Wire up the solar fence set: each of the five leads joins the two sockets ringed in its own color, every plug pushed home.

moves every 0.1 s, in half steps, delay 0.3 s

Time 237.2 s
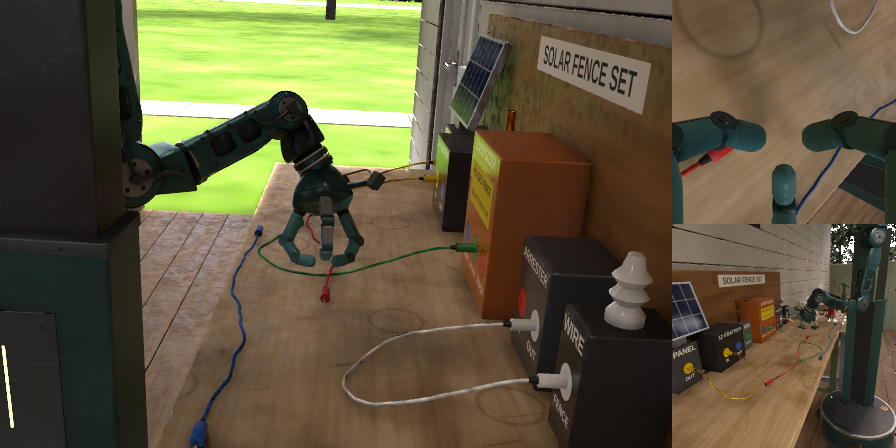C518 R501598501507579439418470451030t500477637i520512637m480511636e430562490

B539500499
B543500499
B538500500
B525500500
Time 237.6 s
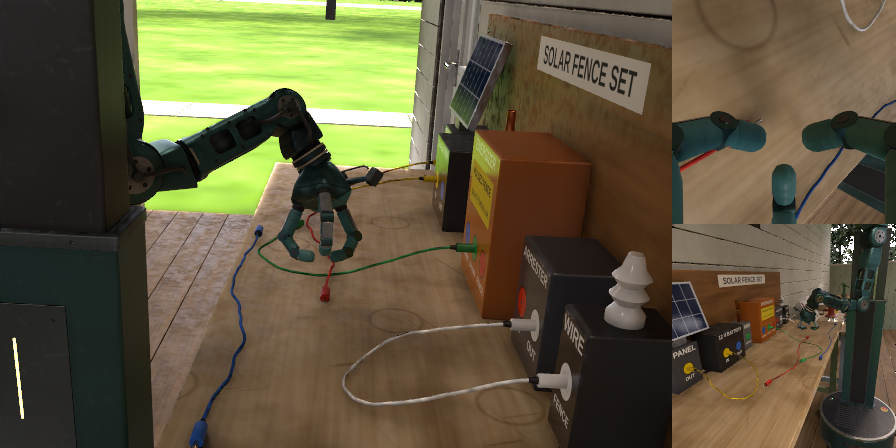C518 R501598507508579439419470450030t500477637i520512637m480511636e430562495

hold
hold
hold
hold
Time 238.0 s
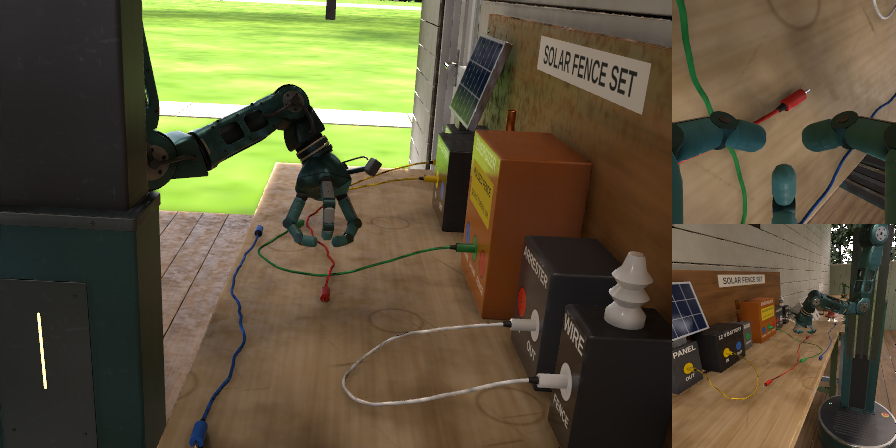C518 R501598523508578438419469451030t500477637i520512637m480511636e430562511

hold
hold
hold
hold
